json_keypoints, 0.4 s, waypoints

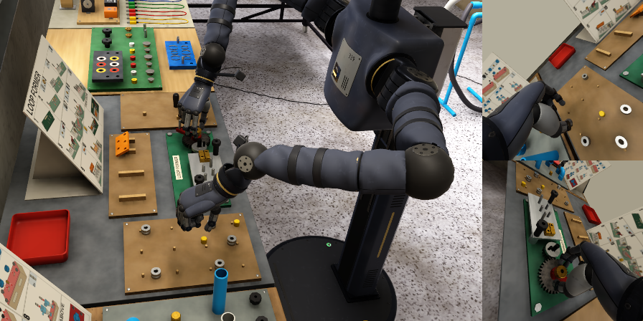R 486 -122 51, 0 0 -100, 63 78 0, 32, tips 15 23 124, 24 70 125, 6 70 125, -10 40 66, -22 40 59. L 555 333 111, 0 0 -100, -98 19 1, 19, tips 15 -23 124, 15 -71 126, 6 -44 74, -10 -41 66, -22 -39 60. Base. Camera 685 1108 890, -21 -77 -60, -97 21 8
{"right": {"points": [486.8, -121.7, 171.5, 470.2, -142.4, 51.6, 502.8, -101.7, 51.4], "thumb": [14.9, 23.0, 124.1], "index": [23.6, 70.0, 125.3], "middle": [6.2, 70.4, 125.3], "ring": [-9.8, 40.5, 66.1], "little": [-21.7, 39.5, 59.2]}, "left": {"points": [555.7, 332.9, 231.3, 535.8, 337.0, 111.4, 574.4, 329.6, 111.2], "thumb": [15.2, -22.8, 124.0], "index": [15.2, -70.6, 125.6], "middle": [6.3, -43.5, 74.3], "ring": [-9.7, -40.5, 66.2], "little": [-21.5, -39.3, 59.7]}, "base": [0.0, 0.0, 0.000]}

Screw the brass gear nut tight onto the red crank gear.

{"right": {"points": [489.1, -121.5, 172.3, 482.7, -146.7, 52.3, 495.2, -96.3, 52.2], "thumb": [15.1, 23.0, 124.2], "index": [23.6, 69.2, 125.3], "middle": [6.2, 70.5, 125.2], "ring": [-9.8, 40.5, 66.0], "little": [-21.6, 39.6, 59.3]}, "left": {"points": [555.5, 332.8, 231.3, 535.6, 336.9, 111.4, 574.1, 329.5, 111.2], "thumb": [15.3, -22.6, 124.0], "index": [15.3, -70.7, 125.3], "middle": [6.2, -43.6, 74.0], "ring": [-9.8, -40.1, 66.0], "little": [-21.4, -39.4, 59.7]}}
